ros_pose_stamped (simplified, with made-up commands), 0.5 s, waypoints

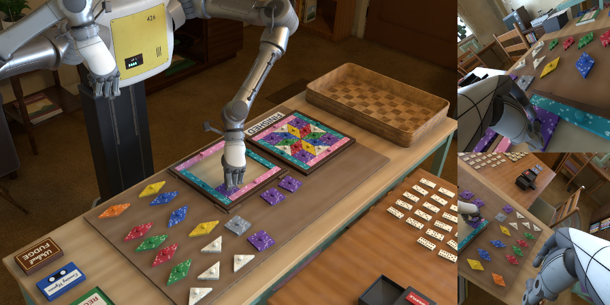R 445 -352 452, -37 0 -93, 93 0 -37, 11, tips 17 31 122, 18 70 123, 7 47 80, -10 44 71. L 579 -46 33, -2 -13 -99, -82 57 -6, 0, tips 18 -38 122, 19 -62 123, 7 -47 74, -11 -45 66. Base. Camera 1460 -905 1092, -57 56 -60, 70 71 0
right_pose: {position: {x: 0.4449, y: -0.3521, z: 0.4520}, orientation: {x: -0.695, y: -0.694, z: 0.137, w: 0.133}}
right_gripper: {position: 0.0107}
right_thumb: {thumb_x: 0.0166, thumb_y: 0.0315, thumb_z: 0.1220}
right_index: {index_x: 0.0179, index_y: 0.0701, index_z: 0.1235}
right_middle: {middle_x: 0.0066, middle_y: 0.0468, middle_z: 0.0804}
right_ring: {ring_x: -0.0103, ring_y: 0.0438, ring_z: 0.0713}
left_pose: {position: {x: 0.5787, y: -0.0463, z: 0.0334}, orientation: {x: 0.460, y: -0.886, z: 0.053, w: 0.039}}
left_gripper: {position: 0.0000}
left_thumb: {thumb_x: 0.0177, thumb_y: -0.0382, thumb_z: 0.1220}
left_index: {index_x: 0.0190, index_y: -0.0616, index_z: 0.1233}
left_middle: {middle_x: 0.0075, middle_y: -0.0468, middle_z: 0.0744}
left_ring: {ring_x: -0.0111, ring_y: -0.0446, ring_z: 0.0659}
base: {forward: 0.0000, left: 0.0000, turn_left: 0.000}

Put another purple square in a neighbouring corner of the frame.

right_pose: {position: {x: 0.4446, y: -0.3522, z: 0.4522}, orientation: {x: -0.695, y: -0.693, z: 0.137, w: 0.133}}
right_gripper: {position: 0.0108}
right_thumb: {thumb_x: 0.0163, thumb_y: 0.0311, thumb_z: 0.1218}
right_index: {index_x: 0.0173, index_y: 0.0704, index_z: 0.1235}
right_middle: {middle_x: 0.0064, middle_y: 0.0468, middle_z: 0.0808}
right_ring: {ring_x: -0.0103, ring_y: 0.0438, ring_z: 0.0712}
left_pose: {position: {x: 0.6070, y: -0.0260, z: 0.0539}, orientation: {x: 0.477, y: -0.877, z: 0.051, w: 0.035}}
left_gripper: {position: 0.0093}
left_thumb: {thumb_x: 0.0166, thumb_y: -0.0320, thumb_z: 0.1221}
left_index: {index_x: 0.0179, index_y: -0.0693, index_z: 0.1234}
left_middle: {middle_x: 0.0067, middle_y: -0.0467, middle_z: 0.0769}
left_ring: {ring_x: -0.0111, ring_y: -0.0434, ring_z: 0.0705}
base: {forward: 0.0000, left: -0.0001, turn_left: 0.000}
